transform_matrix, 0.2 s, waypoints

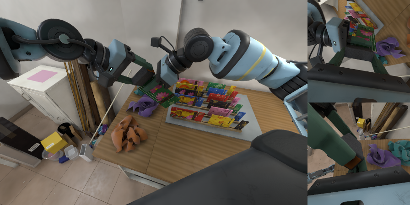R 509 -121 233, 27 62 -74, 91 -41 0, 4. L 511 -100 292, 13 -78 -61, 27 62 -73, 74. Base. Camera 189 -29 507, 64 -23 -73, -34 -94 0
right matrix: 0.300 0.914 0.274 0.509 0.674 -0.406 0.617 -0.121 0.675 0.000 -0.738 0.233; gripper: 0.004
left matrix: -0.952 0.274 0.134 0.511 0.069 0.621 -0.781 -0.100 -0.297 -0.735 -0.610 0.292; gripper: 0.074
base: 0.000 0.000 0.000

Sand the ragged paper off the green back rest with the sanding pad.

right matrix: 0.306 0.913 0.270 0.509 0.675 -0.408 0.614 -0.116 0.671 -0.006 -0.741 0.232; gripper: 0.000
left matrix: -0.953 0.273 0.133 0.528 0.066 0.615 -0.786 -0.064 -0.296 -0.740 -0.604 0.247; gripper: 0.064
